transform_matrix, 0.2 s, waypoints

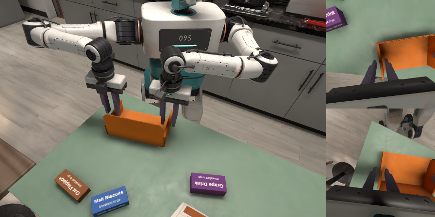R 321 -296 64, 0 0 -100, 34 94 0, 30. L 396 -86 66, 1 0 -100, -34 -94 0, 30. Base. Camera 856 -164 608, -70 9 -71, 10 99 2
right matrix: -0.940 0.341 -0.002 0.321 0.341 0.940 0.000 -0.296 0.002 -0.001 -1.000 0.064; gripper: 0.030
left matrix: 0.940 -0.342 0.008 0.396 -0.342 -0.940 0.002 -0.086 0.007 -0.004 -1.000 0.066; gripper: 0.030
base: 0.000 0.000 0.000

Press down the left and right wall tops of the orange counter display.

right matrix: -0.940 0.342 -0.007 0.317 0.342 0.940 0.000 -0.304 0.006 -0.003 -1.000 0.081
left matrix: 0.940 -0.341 0.005 0.400 -0.341 -0.940 0.002 -0.078 0.004 -0.004 -1.000 0.081
